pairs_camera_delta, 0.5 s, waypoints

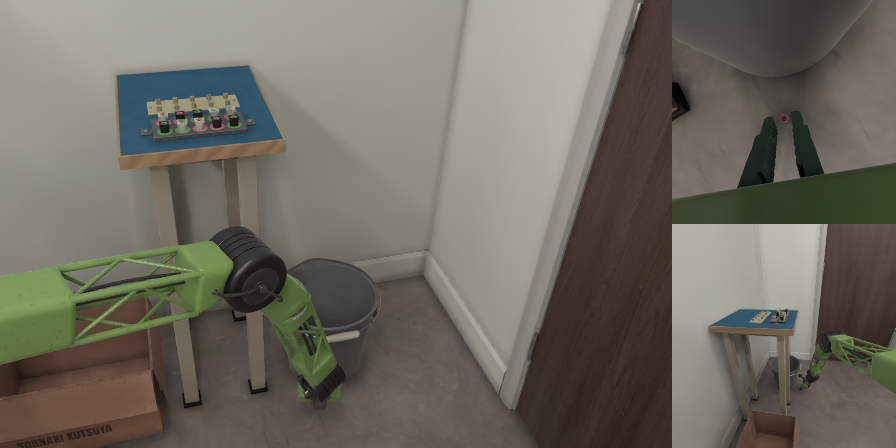R -48 475 1712, -6 46 88, 100 1 6, 20. Camera 1401, 4 -81 -58

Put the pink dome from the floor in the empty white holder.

position x=-1 y=+9 z=+15 rotation rx=+0.0 ry=+0.1 rz=-0.1
